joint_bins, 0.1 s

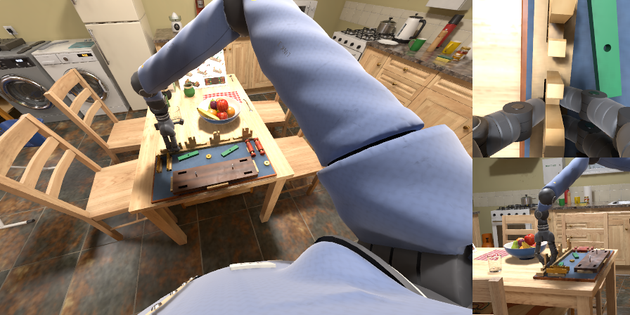R joints 110 -3 -128 82 -53 26 -4, 801 151 61, -3 0 -100, -100 0 3, 8, tips 0 -16 177, 15 15 178, -15 15 178. Torso joints 608. Base. Camera 133 -21 670, 63 -16 -76, -25 -97 0

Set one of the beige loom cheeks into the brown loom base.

128 128 128 128 128 128 128 0 128 129 128 128 126 128 128 126 128 128 128 128 128
